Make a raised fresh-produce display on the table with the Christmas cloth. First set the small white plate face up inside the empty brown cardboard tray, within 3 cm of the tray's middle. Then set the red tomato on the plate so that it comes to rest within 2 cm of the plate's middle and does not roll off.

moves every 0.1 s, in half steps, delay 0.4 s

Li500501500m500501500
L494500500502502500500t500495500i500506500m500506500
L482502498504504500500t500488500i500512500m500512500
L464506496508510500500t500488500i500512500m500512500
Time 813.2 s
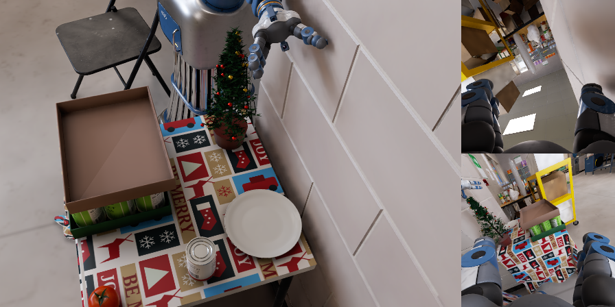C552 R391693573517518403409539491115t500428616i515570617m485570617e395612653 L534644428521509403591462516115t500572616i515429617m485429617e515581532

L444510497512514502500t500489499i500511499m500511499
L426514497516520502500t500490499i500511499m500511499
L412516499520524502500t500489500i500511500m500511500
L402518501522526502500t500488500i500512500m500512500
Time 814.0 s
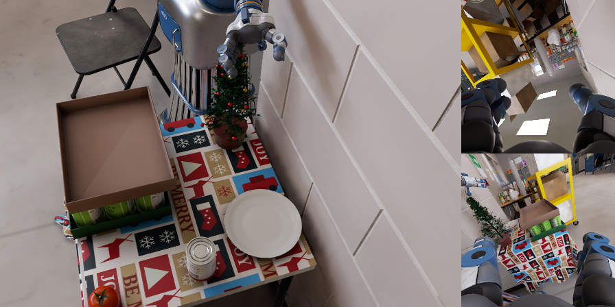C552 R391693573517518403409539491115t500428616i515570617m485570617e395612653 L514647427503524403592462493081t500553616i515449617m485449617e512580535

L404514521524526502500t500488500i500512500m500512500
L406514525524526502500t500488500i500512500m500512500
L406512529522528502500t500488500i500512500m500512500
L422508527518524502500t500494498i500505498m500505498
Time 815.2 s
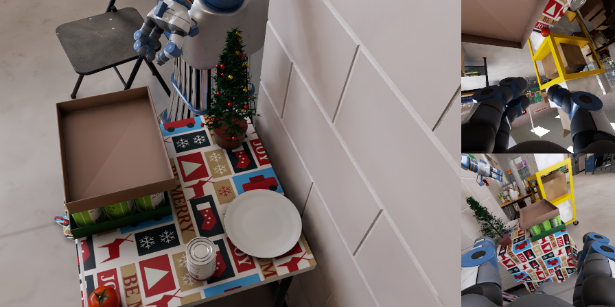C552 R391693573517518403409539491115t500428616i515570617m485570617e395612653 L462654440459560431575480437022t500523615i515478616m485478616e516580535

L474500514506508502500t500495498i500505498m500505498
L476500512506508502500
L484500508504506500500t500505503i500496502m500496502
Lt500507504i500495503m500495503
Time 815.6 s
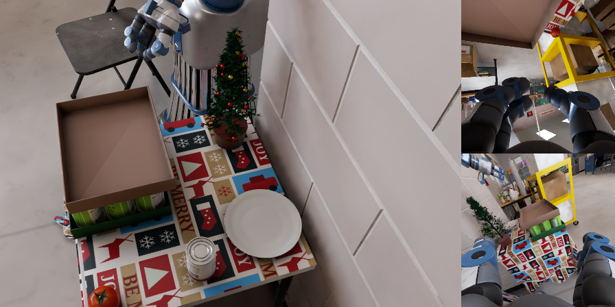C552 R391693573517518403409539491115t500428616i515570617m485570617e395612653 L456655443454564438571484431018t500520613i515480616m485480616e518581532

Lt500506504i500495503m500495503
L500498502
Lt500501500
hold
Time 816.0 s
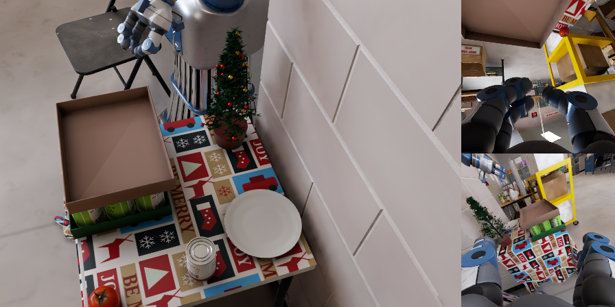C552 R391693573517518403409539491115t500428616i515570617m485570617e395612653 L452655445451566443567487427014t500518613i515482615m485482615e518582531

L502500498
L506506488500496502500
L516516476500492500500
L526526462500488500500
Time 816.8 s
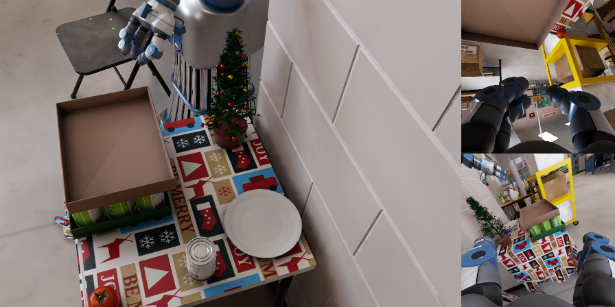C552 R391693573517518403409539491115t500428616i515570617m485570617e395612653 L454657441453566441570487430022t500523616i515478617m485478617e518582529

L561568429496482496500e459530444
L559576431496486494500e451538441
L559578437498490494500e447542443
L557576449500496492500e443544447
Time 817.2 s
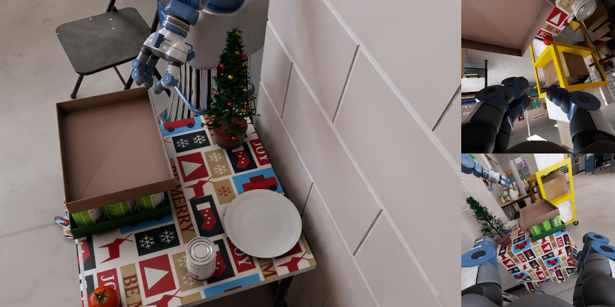C552 R391693573517518403409539491115t500428616i515570617m485570617e395612653 L464668427462565434579485440022t500523616i515478617m485478617e514586520

L554574463504502490500e437548453
L548572475508506486500e434552459
L544570488514508484500e432554465
L546562498520510480500e432554471
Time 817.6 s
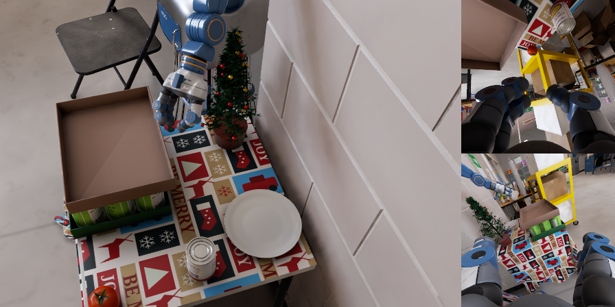C552 R391693573517518403409539491115t500428616i515570617m485570617e395612653 L476685413470565430583481447022t500523616i515478617m485478617e504594507

L548554507526508476500e432554479
L550542515528504474500e434552485
L552530519528502470500e438550491
L552516519528498466500e440548497
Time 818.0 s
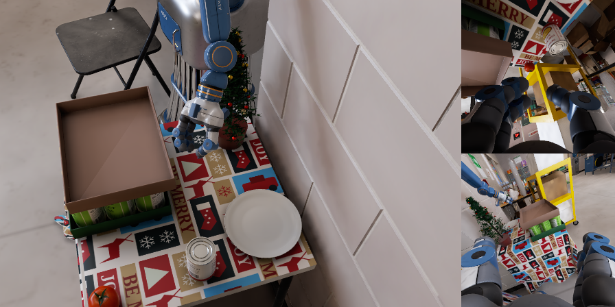C552 R391693573517518403409539491115t500428616i515570617m485570617e396612653 L486701409474574437577477441022t500523616i515478617m485478617e490605498

L550502519526494466500e446544501
L546490520522492466500
L542484516518492468500
L534480512512492472500
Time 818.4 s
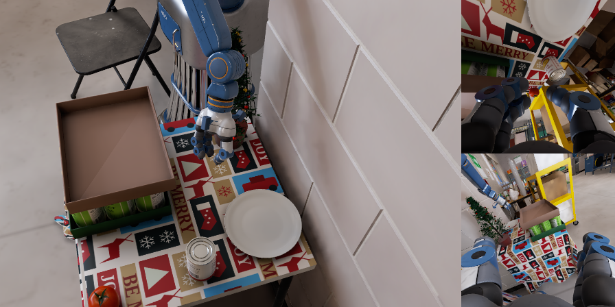C552 R391693573517518403409539491115t500428616i515570617m485570617e395612653 L499709412493590458569473433022t500523616i515478617m485478617e473619494

L526480510508492476500
L516484506506494482500
L508490502
hold
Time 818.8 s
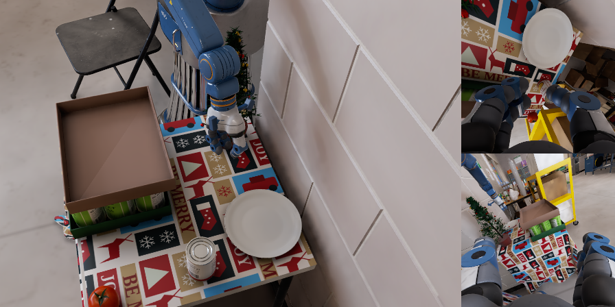C552 R391693573517518403409539491115t500428616i515570617m485570617e395612653 L507706416515594469566467432022t500523616i515478617m485478617e466625495

hold
hold
hold
R500502500 L502504502
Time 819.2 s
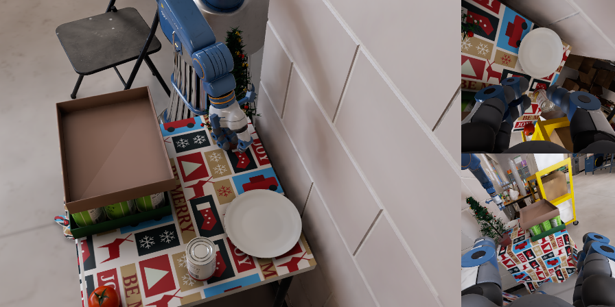C552 R391693573517518403409539491115t500428616i515570617m485570617e395612653 L510704417526593473565463433022t500523616i515478617m485478617e461629496

R502512500e500512500 L502512502e500510500
R502524502e502526500 L500524500e500524502
R500536502e502538500 L500536500e500536500
R500546500e496546500 L500546500500500498500e500542500
R500550500e494548500 L502550500e500544498
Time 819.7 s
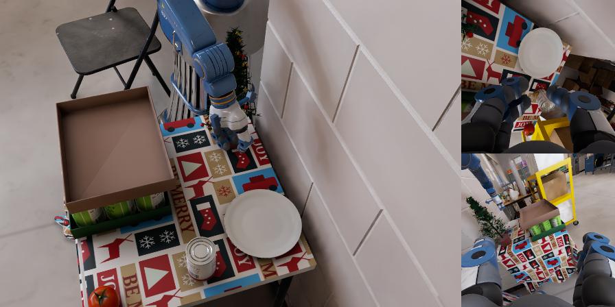C552 R391694573517518403409539491115t500428616i515570617m485570617e395613653 L510705417526593473565463433022t500523616i515478617m485478617e461630496

R500542500e498544500 L500544500e500542500
R500540500e500542500 L500542500e500542500
R502542500e500542500 L500540500e500542500
R500542500e500542500 L500540500e500542500
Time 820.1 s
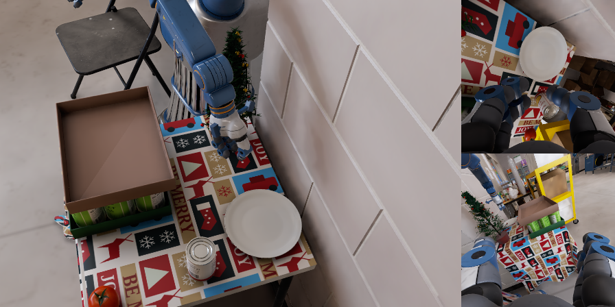C552 R391703573518518403409540491115t500428616i515570617m485570617e395620653 L510713417526593473565462434022t500523616i515478617m485478617e462636496

R500540500e500540500 L500540500e500540500
R500538500e500540500 L500540502e500540500
R500538500e500540500 L502538502e500540500
R500538502e502538500 L500538500e500540500
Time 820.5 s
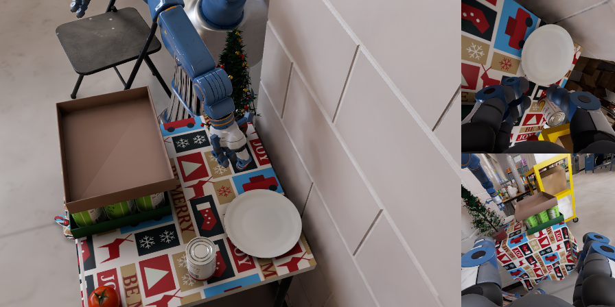C552 R391713573517518403409539491115t500428616i515570617m485570617e394630653 L510723417526593473565462434022t500523616i515478617m485478617e462646496

R502540502e500540500 L500540500e500542500
R502538500e500540500 L500538500e500540500
R500538500e500538500 L502538500e500538500
R500534500e502536500 L500534500e500536500
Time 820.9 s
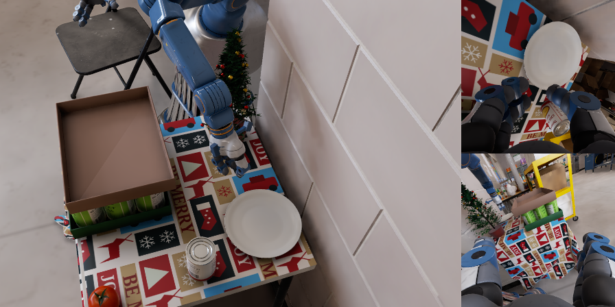C552 R391721573517518403409539491115t500428616i515570617m485570617e394639653 L510732417526593473565462433022t500523616i515478617m485478617e461655496

R500526500e508528500 L500526500e500532502
R500514500e508516500 L500514500e500520502
Le500508502
R502500500
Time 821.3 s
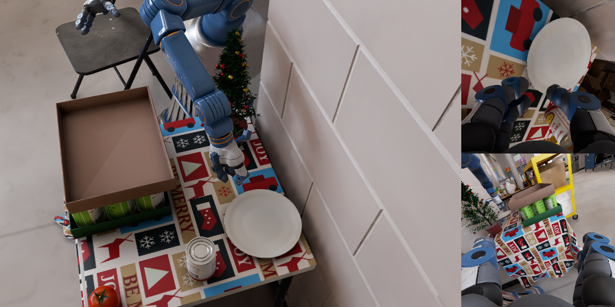C552 R391730573517518403409539491115t500428616i515570617m485570617e394648653 L510740417526593473565462433022t500523616i515478617m485478617e461663496

hold
hold
hold
L502510500502498504500
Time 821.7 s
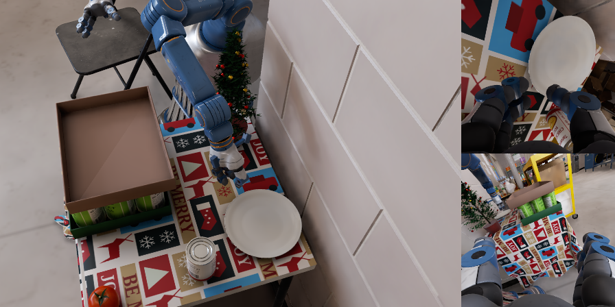C552 R391732573517518403409539491115t500428616i515570617m485570617e396652653 L510743417526593473565462433022t500523616i515478617m485478617e462668496

L504522496504496506500
L508540492508494510500
L508554490512494512500
L508558490512494514500
L508556490512494512500
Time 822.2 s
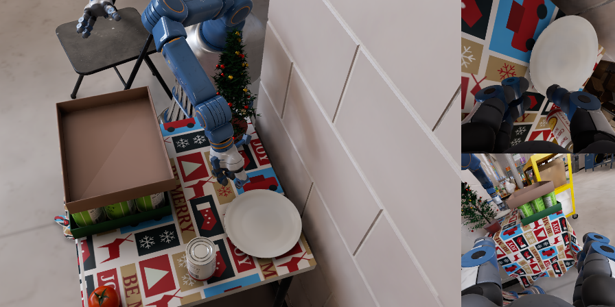C552 R391733573517518403409539491115t500428616i515570617m485570617e396652653 L510744416525593474566464434022t500523616i515478617m485478617e462668496

L506548494508496508500
L506542496502498504500
L506532494
L510522490t500498500i500503500m500503500
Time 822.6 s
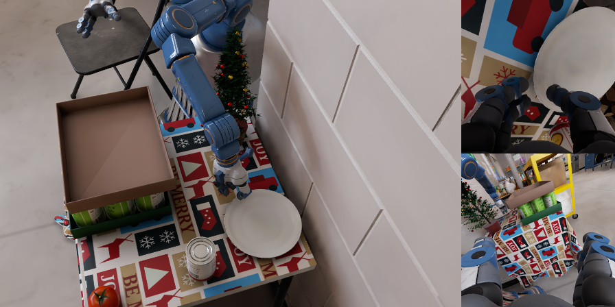C552 R391733573517518403409539491115t500428616i515570617m485570617e396652653 L512756414518597484572476435022t500523616i515478617m485478617e468675489

L512512490t500496500i500505500m500505500
L512506492t500501500
Li500504500m500505500
L504506498i500504500m500505500
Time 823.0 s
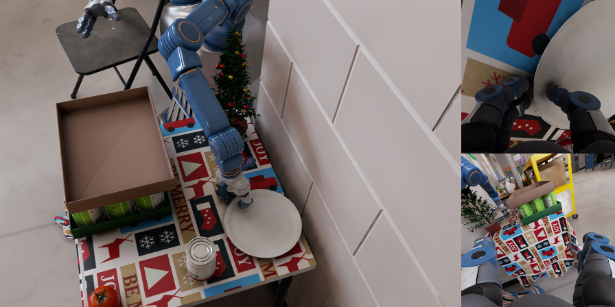C552 R391733573517518403409539491115t500428616i515570617m485570617e396652653 L513764413515598486573479435022t500523616i515478617m485478617e473682485

Li500504501m500505501
Li500505503m500506503
Li500506503m500506503
Li500506501m500506501
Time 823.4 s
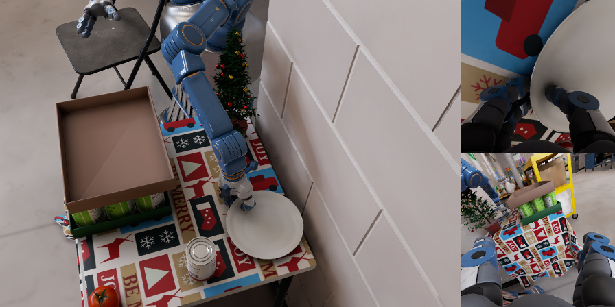C552 R391733573517518403409539491115t500428616i515570617m485570617e396652653 L515765411515598486573479435015t500521615i515484617m485484617e475684484

Li500505500m500499500
L502508500498500496500t500497499i500501499m500501499
L502504500494500492500t500490495i500506496m500506496
L500498498490500488500t500484491i500510492m500511492
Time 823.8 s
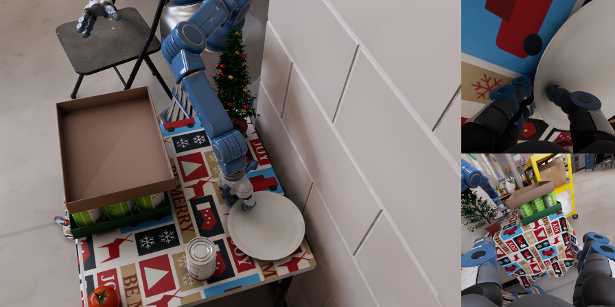C552 R391733573517518403409539491115t500428616i515570617m485570617e396652653 L515764411515598486573479435011t500523615i515490620m485491620e475684484

L500490498486500484500t500482490i500511492m500512492
L500480498482500478500t500481489i500510494
L500474498478500474500t500483490
L502460490476500474500i499509496m500509495
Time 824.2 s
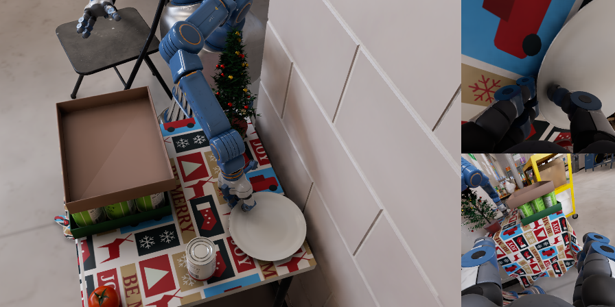C552 R391733573517518403409539491115t500428616i515570617m485570617e396652653 L515765411519597483572475436007t500524615i515494618m485494619e473684484

L506442484478500474500m500508496
L510422478480500474500t500487492
L510410472480500476500t500486492i499509494m500510493
L506404470482502480500t500484491i500510493m500510493
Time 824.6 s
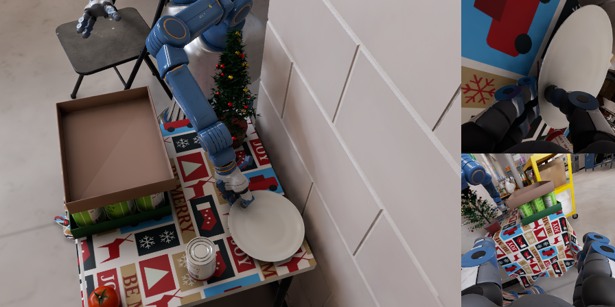C552 R391733573517518403409539491115t500428616i515570617m485570617e396652653 L515760410535589469566453441000t500519614i516497616m485498616e463683490

L502404472484504482500t500483490m500509494
L494420482484506482500t500482489
L488442492484508484500
L488464496488508488500
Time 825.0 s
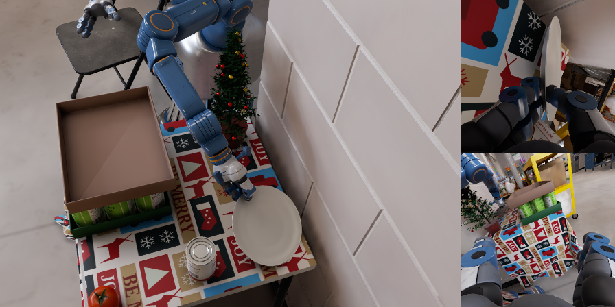C552 R391733573517518403409539491115t500428616i515570617m485570617e396652653 L517743405549575456556434450000t500519615i515498617m485499616e456683495

L494480498492504492500
L498490500494502494500
hold
Lt500482488m501508495
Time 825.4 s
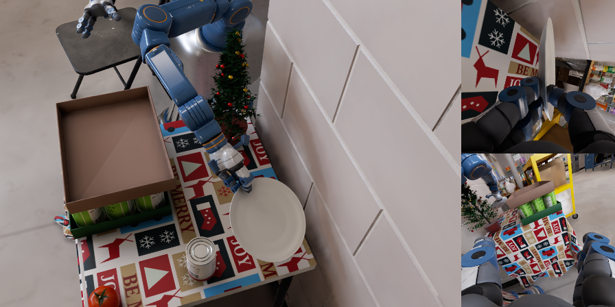C552 R391733573517518403409539491115t500428616i515570617m485570617e396652653 L515727401555564446545423455000t500518615i515498617m485499616e452681499

hold
hold
L496488500500502500500
L492474498502502500500
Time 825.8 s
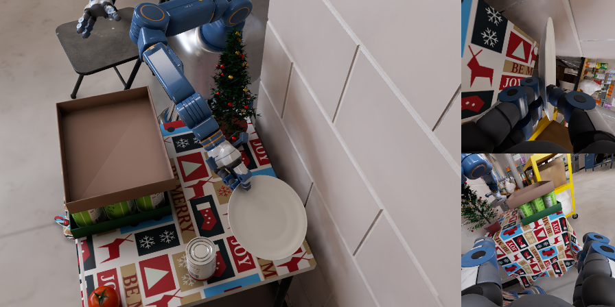C552 R391733573517518403409539491115t500428616i515570617m485570617e396652653 L514726401556560443542420457000t500518615i515498617m485499616e450681501

L486454498504504502500
L480440496506508504500
L468426492508510506500
L454420486510514506500t500482487i499510493
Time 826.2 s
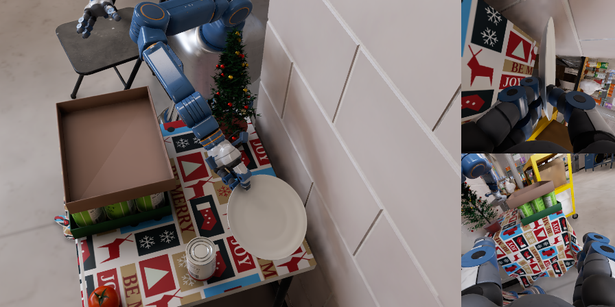C552 R391733573517518403409539491115t500428616i515570617m485570617e396652653 L514724401555561443542421456000t500518615i515497617m485498617e450681501

L436430477510518504500
L424444469508522502500
L418466461506524502500
L414484457504526502500
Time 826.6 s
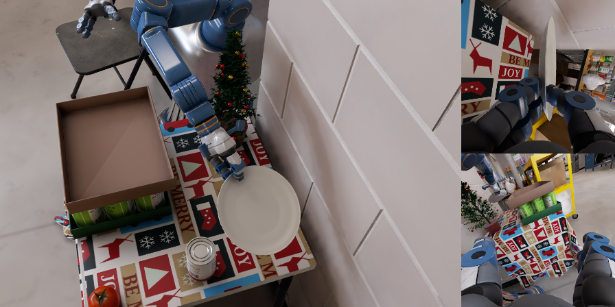C552 R391733573517518403409539491115t500428616i515570617m485570617e396652653 L508711400549566444542425449000t500518615i516497617m485498617e452673502

L412498457504528502500
L412506457502530500500
L420512461498532500500m501508495
L430518465496534500500
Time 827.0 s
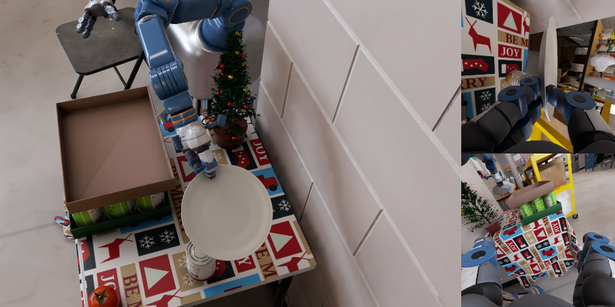C552 R391733573517518403409539491115t500428616i515570617m485570617e396652653 L491700392538571441534430438000t500517615i515497617m485498617e456667501

L442524471496534500500
L454528476494534500500
L462530480492534502500
L466532482492534502500
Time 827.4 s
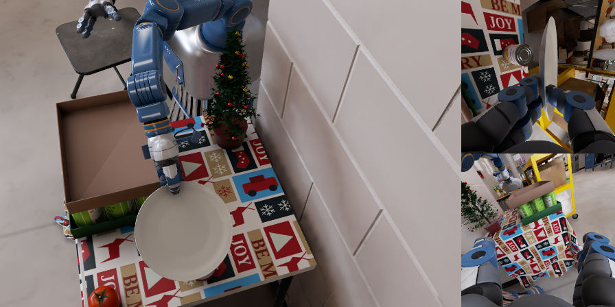C552 R391733573517518403409539491115t500428616i515570617m485570617e396652653 L472703383524572435519431430000t500517615i515497617m485498617e460671496

L468534482492534500500t500482486i499510494m501507495
L468532482492534500500
L468532484494534500500
L468532484494534500500
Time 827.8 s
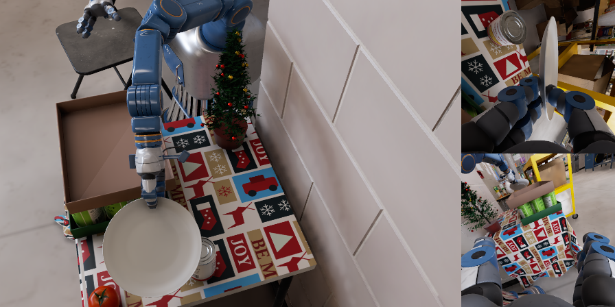C552 R391733573517518403409539491115t500428616i515570617m485570617e396652653 L462709378506569428501428430000t500517615i515497617m485498617e461672495

L468532482492534502500
L468530482492534502500
L472526484492530500500
L476522488494524500500t500481485m501506496
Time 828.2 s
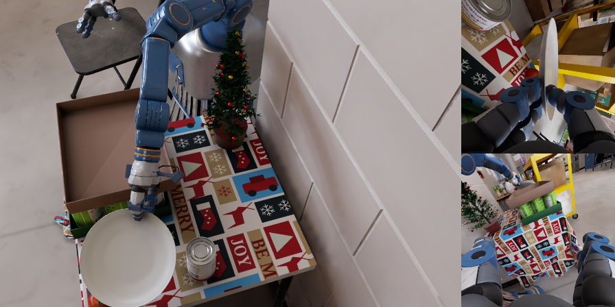C552 R391733573517518403409539491115t500428616i515570617m485570617e396652653 L455717374487566426483425436000t500517615i515498617m485498616e465672492

L484514492496516502500
L492508496498510502500
L496504498498506500500
hold
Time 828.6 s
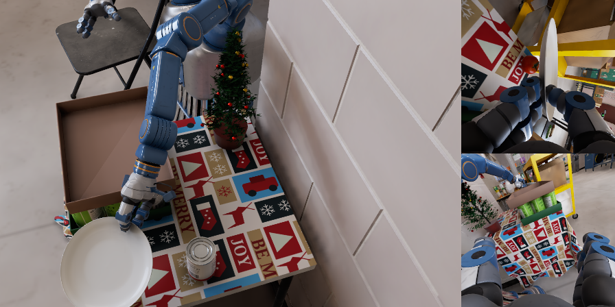C552 R391733573517518403409539491115t500428616i515570617m485570617e396652653 L449724371470563428470422445000t500517615i515498617m485498616e472678486

L500498500498500502500i499508495m501505497
hold
hold
hold
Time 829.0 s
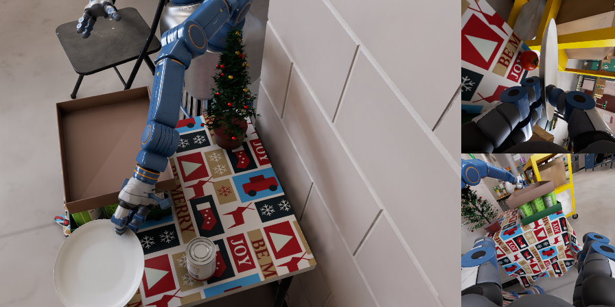C552 R391733573517518403409539491115t500428616i515570617m485570617e396652653 L446726370465562430466422448000t500517615i515498617m485498616e475682484

L500508498
L498520496502498502500
L496534494502496502500
L496544494502494500500
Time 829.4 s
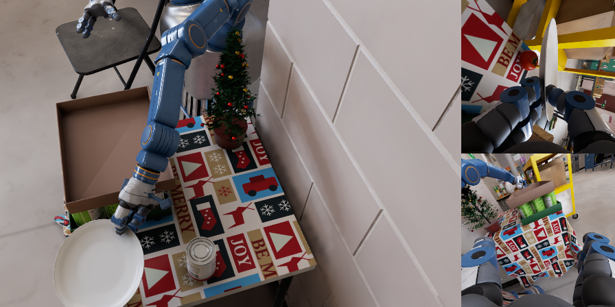C552 R391733573517518403409539491115t500428616i515570617m485570617e396652653 L447726370464562430466421448000t500517615i515498617m485498617e475681484

L496540496
L498532498502498500500
L498522498500498502500
L500516500
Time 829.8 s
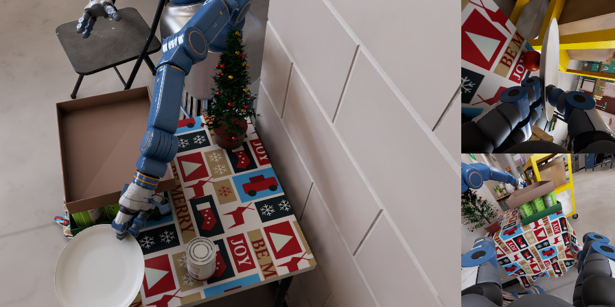C552 R391733573517518403409539491115t500428616i515570617m485570617e396652653 L446733369466563430468422446000t500517615i515498617m485498617e476688483

L500512500
L500508500
L500504500500500500500
Lt500481484i499507495m502505497
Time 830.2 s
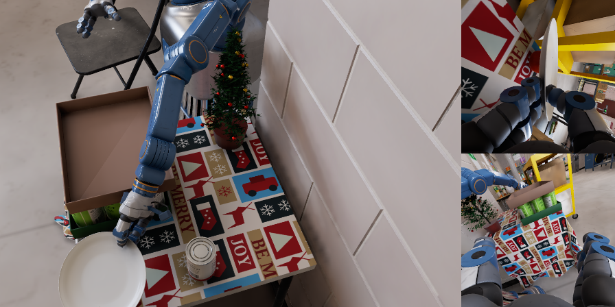C552 R391733573517518403409539491115t500428616i515570617m485570617e396652653 L445739368467563430469423444000t500517615i515498617m485498617e476693482

hold
hold
L506496502500500500500
L512492508504500498500
